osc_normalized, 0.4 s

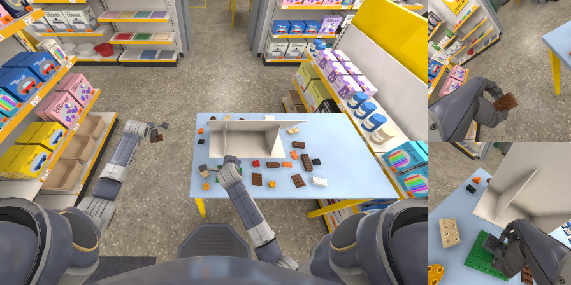R 412 -60 815, 0 0 -100, 98 -21 0, 8, tips 18 31 107, 18 62 108, 6 45 63, -10 43 56, -22 42 51. L 585 313 844, -1 0 -100, -96 -28 1, 25, tips 15 -27 124, 24 -68 125, 7 -68 125, -10 -43 56, -22 -41 51. Base. Head 0 56. Camera 104 2 1514, 56 0 -83, 0 -100 0

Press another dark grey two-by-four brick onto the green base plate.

[0.015, 0.113, -0.003, -0.001, -0.002, 0.144, 1.00, -0.001, -0.018, 0.009, -0.003, 0.016, 0.004, 0.000, 0.005, -0.007, 0.000, 0.000, 0.000, 0.000, 0.000, 0.000, 0.000, 0.000, 0.000, 0.000, 0.000, 0.000, 0.78, 0.000, 0.000, 0.000, 0.000, 0.000, 0.000, 0.000, 0.000, 0.000, 0.000, 0.000, 0.000, 0.000, 0.000, 0.000, 0.000, 0.000, 0.000, 0.000, 0.000]
